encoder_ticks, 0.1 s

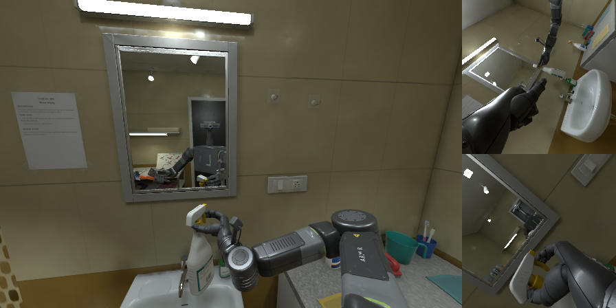R joints 96 83 -113 136 164 73 13, 475 -355 1219, 95 33 0, 33 -95 0, 56, tips 12 9 124, 23 79 126, 5 81 126, -10 43 56, -22 42 51. L joints 12 44 -9 110 111 -55 -83, 432 160 1068, 50 -56 -66, 7 78 -62, 0, tips 69 -93 79, 22 -43 72, 5 -38 68, -11 -38 68, -29 -47 77. Torso joints 395. Base. Head -46 10. Camera 55 -69 1544, 68 -71 -18, -72 -69 0
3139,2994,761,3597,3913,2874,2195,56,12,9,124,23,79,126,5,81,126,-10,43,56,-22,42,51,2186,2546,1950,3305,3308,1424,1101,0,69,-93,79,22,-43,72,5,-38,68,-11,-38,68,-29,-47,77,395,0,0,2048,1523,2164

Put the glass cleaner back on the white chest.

2931,3002,986,3603,3924,2891,2163,41,21,26,123,22,74,125,5,72,124,-11,44,56,-21,41,51,2186,2548,1951,3307,3307,1425,1100,0,65,-96,80,23,-44,68,5,-40,62,-11,-39,64,-29,-46,76,395,0,0,2048,1523,2164
